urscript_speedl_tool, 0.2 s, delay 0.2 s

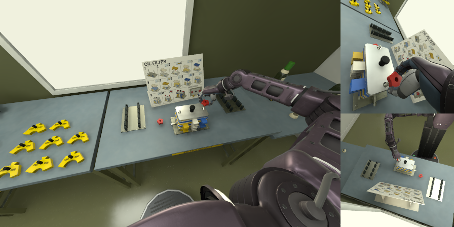R 188 428 434, 0 100 0, -83 0 55, 32, tips 13 16 104, 20 62 105, 5 61 105, -9 36 47, -18 35 43. Base. Head -20 50. Camera 601, 0 77 64, 100 0 0

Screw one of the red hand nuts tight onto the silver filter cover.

speedl(in_tool([0.002, -0.001, 0.023, 0.00, 0.00, 0.00]), a=5)
rq_move(201)
set_thumb([0.000, 0.000, 0.000])
set_index([0.000, 0.000, 0.000])
set_middle([0.000, 0.000, 0.000])
set_ring([0.000, 0.000, 0.000])
set_little([0.000, 0.000, 0.000])
set_base([0.000, 0.000, 0.00])
set_head([0.00, 0.00])
